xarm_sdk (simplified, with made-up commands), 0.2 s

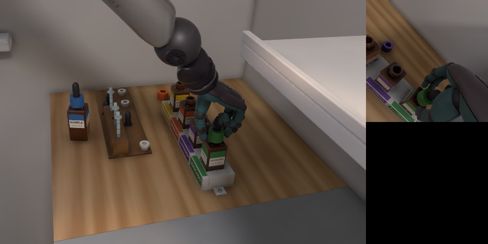R 488 -421 115, -2 0 -100, 90 -42 -2, 37, tips 15 21 124, 24 73 125, 6 73 125, -10 40 66, -21 39 60. Base. Camera -84 -709 534, 71 46 -53, 57 -82 7
arm.set_servo_cartesian([488.3, -420.5, 115.3, -178.7, 0.3, 64.9])
arm.set_gripper_position(331)
arm.move_thumb(15.2, 20.7, 124.0)
arm.move_index(23.9, 72.8, 125.3)
arm.move_middle(5.8, 73.4, 125.1)
arm.move_ring(-9.7, 40.4, 65.8)
arm.move_little(-21.3, 38.8, 59.7)
base.move(0.0, 0.0, 0.0)

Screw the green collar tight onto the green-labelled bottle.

arm.set_servo_cartesian([488.0, -424.7, 120.2, -180.0, 0.0, 88.9])
arm.set_gripper_position(259)
arm.move_thumb(15.2, 24.7, 124.0)
arm.move_index(23.9, 67.8, 125.3)
arm.move_middle(6.8, 69.4, 125.1)
arm.move_ring(-9.8, 39.7, 65.1)
arm.move_little(-21.1, 38.7, 59.8)
base.move(-0.1, 0.0, 0.0)
